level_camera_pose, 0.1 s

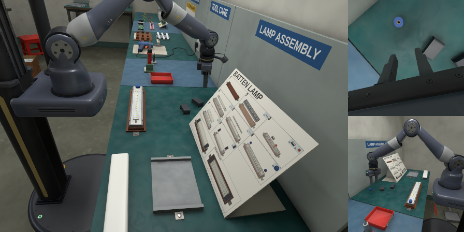R 198 431 936, 11 99 3, -13 4 -99, 36. Base. Camera 527, 5 57 82, 100 -9 0
R550608484511599503487504401036 B500500500

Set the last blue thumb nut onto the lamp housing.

R562611483514599503516501401036
